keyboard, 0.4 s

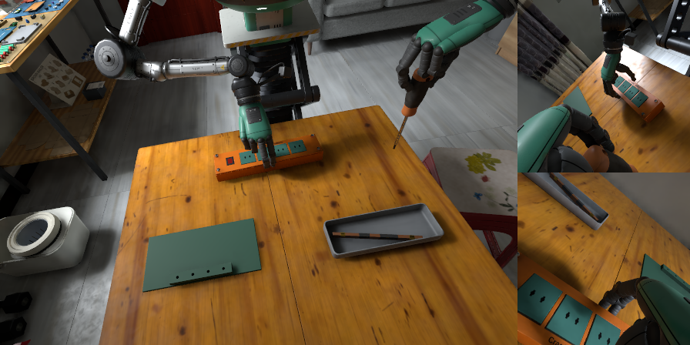R -34 517 501, 4 100 0, 18 -1 -98, 68, tips 15 5 124, 24 88 125, 6 89 125, -10 43 56, -22 42 51. L 276 309 457, -3 100 -4, 100 3 1, 24, tips 14 -27 124, 23 -65 125, 6 -67 126, -10 -43 56, -21 -38 54. Base. Camera 1237, -8 77 64, 99 10 0

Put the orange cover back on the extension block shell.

R> s1 z7 thumb -1 -4 0 index 0 6 0 middle 0 6 0 L> x15
